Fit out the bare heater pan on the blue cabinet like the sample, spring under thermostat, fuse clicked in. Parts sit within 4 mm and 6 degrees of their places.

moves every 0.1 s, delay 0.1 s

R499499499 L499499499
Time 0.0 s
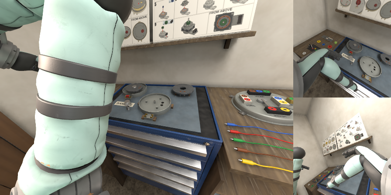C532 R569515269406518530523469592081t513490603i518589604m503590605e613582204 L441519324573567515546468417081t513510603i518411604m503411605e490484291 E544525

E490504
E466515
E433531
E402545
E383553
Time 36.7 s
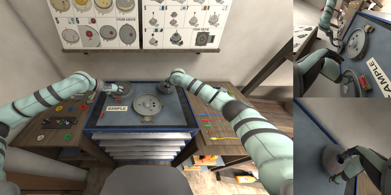C546 R542617387499600507500493600066t513500605i518579605m503578605e590574302 L460599352503592539405514474050t513492604i517429606m503430606e385567279 E500545

R500502498t500504500i500495500m500495500
R501506498t500504500i500495500
R501508498t500504500i500495500m500495500
R501508498500500499500t500504500i500495500m500495500
R501507498t500504500i500495500m500495500
R500505498500500500500t500504500i500495500m500495500
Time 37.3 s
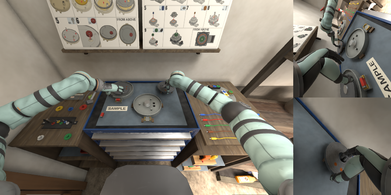C546 R542620387500600507500493600054t513505605i518572605m504572605e589576302 L460599352503592539405514474050t513492604i517429606m503430606e385567279 E500545

R500503499t500504500i500495500m500499500
Rt500504500i500501500m500501500
R500499498t500502500i500499500m500499500
Rt500511499i500493499m500495499
Rt501518497i500486498m500492498
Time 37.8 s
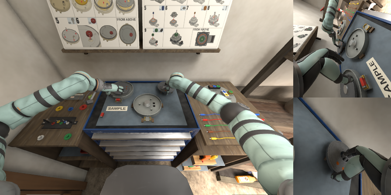C546 R542622386500600507500493600048t513509605i518569605m504570606e589577301 L460599352503592539405514474050t513492604i517429606m503430606e385567279 E500545

Rt501521496i500485497m500492498
Rt501522496i500484497m500491498
hold
R501497499 L501499499t500497500i500501500m501503500
R501489499t501522496 L503499499499499499500t500492500i500506500m501508500
R500479498 L506500499498497498500t500488500i500510500m500512500
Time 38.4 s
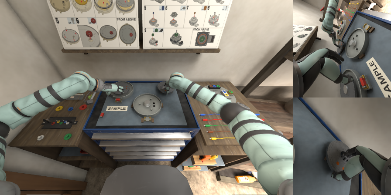C546 R542622386500600506500494600043t513511604i518566605m504567605e589576302 L460599352503592539405514473048t513491604i517430606m503431606e385567279 E500545

R496472493500497500500e505487504 L508500499497495498500t500488500i500511500m500513500
R492470488500494499500e507486503 L509500499496494497500t500490500i500513500m500511500
R490478486499489499500 L511501500495493495500t500491500i500507500m500506500
R489488485498484498500 L512501500495491494500t500497500i500507499m500504499
R487493483498482498500 L512501500494490494500t500497500
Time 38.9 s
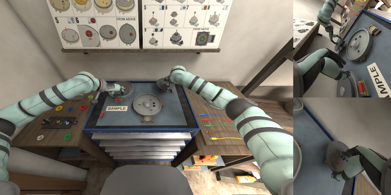C546 R538610382501600505487495599043t513511605i518566605m504567605e593571302 L465600352505595532409518462017t513476605i517445606m503447606e388569282 E500545

R486494482498481498500 L513502501494491493500t500498499i500504499m500502499
R485494481498481498500 L513502501494491493500t501491497i500507498m500504499
R485494481498482498500 L513502500494491494500t500498500i501500500m500500501
R485495481498482498500 L513502500494491494500t500493498i500503499m500502499
R485495481498481498500 L513502500493490494500t499503501i500497501m500498500
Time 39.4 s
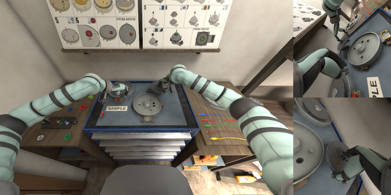C546 R531609373504600502456500590043t513511604i518566605m504567605e595570301 L472602353511597523419522445006t514470603i518452604m503450605e391572284 E500545

R485494481498481498500 L513502500493490494500
R485494481498482498500 L513502500494491494500m500498501
R486494482497482498500 L513502500495491494500t500502501
R486494483497481498500 L512502500494491494500
R487495484498481498500 L512502500494491494500
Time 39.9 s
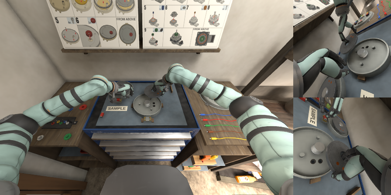C546 R523607363509600500427507568043t513511604i518566605m504567605e594569302 L479604353520597513434523429011t513472604i518449605m503448605e396576287 E500545

R489496485498482498500 L512502500494491494500
R491496487498482498500 L511502500494491493500
R491496488498482498500 L510502500494490494500
R492499490498482499500 L509501500494490494500
R495502493498482498500 L508500499494491494500
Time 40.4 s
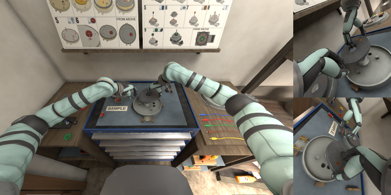C546 R517606356514599499408513538043t513511604i518566605m504567605e590568304 L486606354530595505451520415012t513473605i518449605m503448605e401580289 E500545

R497504495498482498500 L506501499494492494500
R499505497497482498500 L506501499495493495500
R500504498498485499500t503523496i500485498 L505500499496494496500
R500502499499489499500 L503499500497495497500
L502499499498497498500
